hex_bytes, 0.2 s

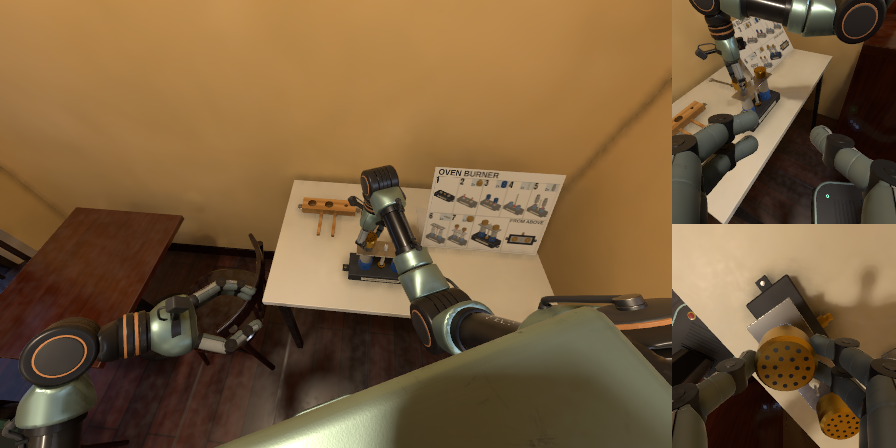R 100 681 457, 0 100 1, 62 -1 79, 38, tips 0 -28 145, 12 28 146, -12 27 146. L -155 482 171, 80 46 38, 37 11 -92, 42, tips 0 30 146, 12 -29 147, -12 -29 147. Base. Head -18 53. Camera 883, 0 80 60, 100 0 0

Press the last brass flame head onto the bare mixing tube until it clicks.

802803856800800800CFB800800800800800800800800800806808804800800800AAA800800800800800800800800800800800800800800
